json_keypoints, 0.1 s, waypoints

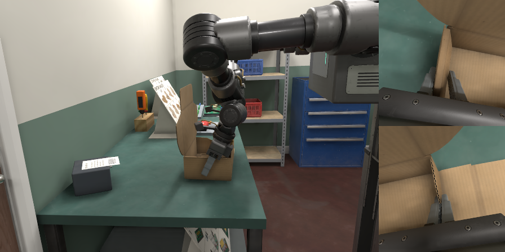R 492 -99 36, 42 3 -91, 6 -100 0, 3. L 482 127 33, 43 -1 -90, 0 -100 0, 27. Base. Camera 329 951 396, 24 -94 -24, -97 -23 -4
{"right": {"points": [441.3, -102.0, 145.1, 491.1, -87.6, 36.3, 492.6, -110.3, 36.4]}, "left": {"points": [431.0, 127.7, 141.4, 482.3, 103.5, 33.1, 482.4, 150.6, 32.9]}, "base": [0.0, 0.0, 0.000]}

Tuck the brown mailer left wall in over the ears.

{"right": {"points": [442.4, -103.2, 141.5, 492.1, -89.8, 32.7, 493.6, -109.9, 32.7]}, "left": {"points": [431.8, 131.5, 140.8, 482.8, 110.9, 32.2, 483.1, 152.5, 32.4]}}
